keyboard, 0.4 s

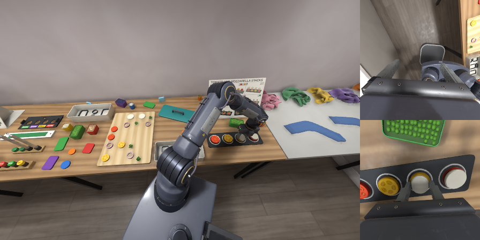R 429 725 422, 0 100 0, 100 0 2, 48. L -434 274 -207, 0 100 0, 34 0 94, 110. Base. Head -70 52. Camera 1523, 0 79 62, 100 0 0

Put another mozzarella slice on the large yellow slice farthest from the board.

R> f1 z18
